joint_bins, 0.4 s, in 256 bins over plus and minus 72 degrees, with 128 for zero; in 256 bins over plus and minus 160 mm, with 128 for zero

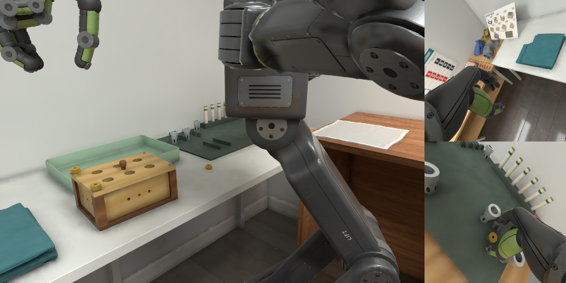R joints 114 131 -127 56 126 -52 -78, 47 -733 788, 0 0 -100, 98 -20 0, 35, tips 15 22 124, 24 72 125, 6 72 125, -10 40 66, -21 40 59. L joints 94 124 -48 128 100 -93 26, 204 481 1181, 0 0 -100, -94 -35 -1, 34, tips 15 -23 124, 23 -71 126, 6 -71 125, -10 -40 66, -22 -39 60. Torso joints 436. Base. Camera -26 768 1192, 22 -92 -31, -97 -22 -3

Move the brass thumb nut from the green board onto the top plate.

130 128 127 127 128 128 127 90 128 129 128 128 127 128 128 126 128 128 128 128 128 128 128 128 128 128 128 128 128 128 89 128 128 128 128 128 128 128 128 128 128 128 128 128 128 128 128 128 128 128
